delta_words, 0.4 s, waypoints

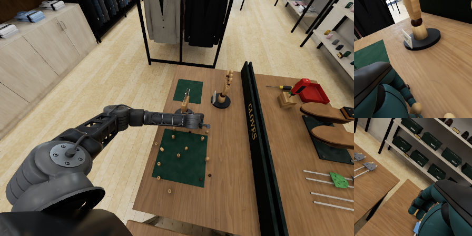R 484 398 -280, 0 100 1, 100 1 -6, 56, tips 15 11 124, 24 82 125, 6 82 125, -10 41 66. L 162 749 443, 23 97 -6, -26 0 -97, 4, tips 15 -35 124, 15 -62 125, 7 -45 64, -10 -42 56. Base. Head 53 56. Camera 1521, 0 83 56, 100 0 0

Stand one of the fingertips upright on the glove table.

R right 0 open 1t500500500r500500500 L left 3 down 4 away 2 tipnear 5 tipright 18 close 4t502488496i502510497m500500500r500500500 E497500
